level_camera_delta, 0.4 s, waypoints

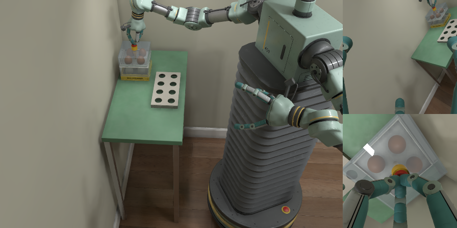R -205 1013 1543, -18 98 3, -26 -8 96, 0, tips 0 -7 145, 6 3 147, -4 4 145. L 221 734 781, -76 21 61, 64 17 75, 142, tips 0 82 147, 71 -41 147, -71 -41 147. Base. Camera 1217, -1 71 70, 100 1 0

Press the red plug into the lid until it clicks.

R498503501500500499500t500509495i485492491m512492492 L495500503500500500500 B500500500
